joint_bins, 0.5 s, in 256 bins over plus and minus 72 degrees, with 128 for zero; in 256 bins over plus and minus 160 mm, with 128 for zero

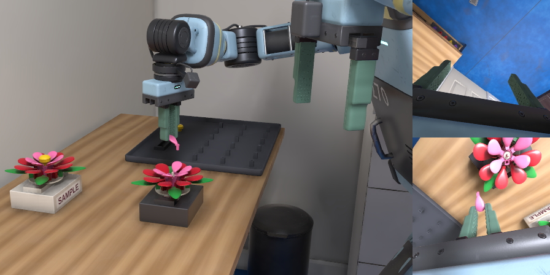R joints 97 31 -70 95 76 -102 102, 521 -152 138, 0 0 -100, 67 74 0, 16. L joints 131 76 -72 130 -64 113 -107, 321 345 330, 1 0 -100, -25 97 0, 110. Torso joints 432. Base. Camera 475 902 470, -3 -95 -31, -100 3 2

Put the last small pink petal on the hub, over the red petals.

129 108 126 111 123 128 138 30 128 128 128 128 128 128 128 255 128 128 128 128
